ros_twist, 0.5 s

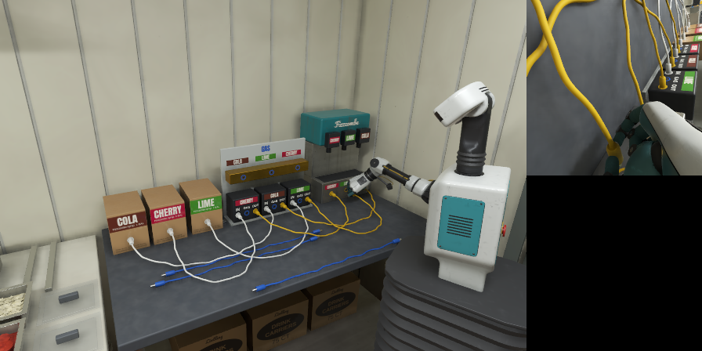R 547 -568 41, 53 -38 -76, 37 91 -20, 5, tips 17 33 107, 19 59 108, 6 45 62, -11 43 55, -22 42 51. Base. Camera -49 999 753, 56 -75 -35, -80 -60 0

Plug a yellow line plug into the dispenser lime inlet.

twist: {linear: {x: 0.017, y: -0.011, z: 0.006}, angular: {x: -0.02, y: -0.04, z: -0.06}}
gripper: {position: 0.000}
thumb: {thumb_x: 0.000, thumb_y: 0.000, thumb_z: 0.000}
index: {index_x: 0.000, index_y: 0.000, index_z: 0.000}
middle: {middle_x: 0.000, middle_y: 0.000, middle_z: 0.000}
ring: {ring_x: 0.000, ring_y: 0.000, ring_z: 0.000}
little: {little_x: 0.000, little_y: 0.000, little_z: 0.000}
cmd_vel: {linear: {x: 0.000, y: 0.000}, angular: {z: 0.000}}
